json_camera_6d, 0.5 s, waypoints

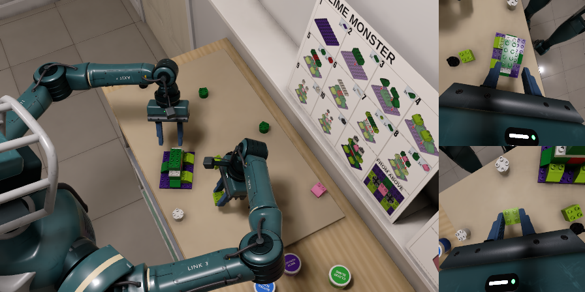R 2 138 1315, -38 59 71, -23 -81 54, 30. L -139 -15 1372, 1 85 52, -100 -2 5, 44. Base. Camera 1242, -4 -56 -83
{"right": {"position": [0.002, 0.138, 1.315], "rotation": [-0.897, -0.040, -0.440, -0.231, -0.807, 0.543], "gripper": 0.030}, "left": {"position": [-0.139, -0.015, 1.372], "rotation": [-0.055, 0.520, -0.852, -0.998, -0.021, 0.051], "gripper": 0.044}, "base": [0.000, 0.000, 0.000]}

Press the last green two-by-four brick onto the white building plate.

{"right": {"position": [-0.033, 0.120, 1.314], "rotation": [-0.892, -0.406, -0.200, 0.250, -0.811, 0.529], "gripper": 0.018}, "left": {"position": [-0.165, -0.076, 1.421], "rotation": [-0.055, 0.520, -0.852, -0.998, -0.021, 0.051], "gripper": 0.044}, "base": [0.000, 0.000, 0.000]}
